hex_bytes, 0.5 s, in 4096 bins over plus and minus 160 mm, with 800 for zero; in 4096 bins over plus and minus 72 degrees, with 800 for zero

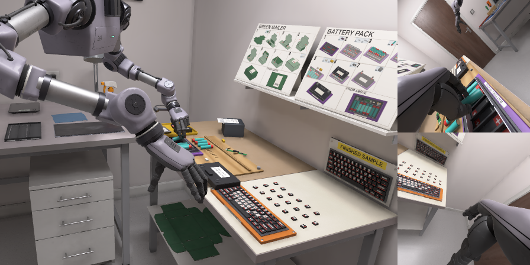R -30 378 696, 0 100 0, 100 0 -10, 96, tips 15 -12 123, 26 105 124, 5 106 125, -16 106 122, -40 102 103. L -55 526 1508, 29 94 -20, -31 29 90, 13, tips 15 -32 125, 22 -61 125, 5 -60 125, -12 -42 56, -28 -39 51. Base. Camera 593, 2 32 95, 100 -6 0

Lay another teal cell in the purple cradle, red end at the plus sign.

80080080080080080000080080080080080080080080080080080080080080080080F82887880580180EFFA800800800800800800800800800800800800800800800800800800
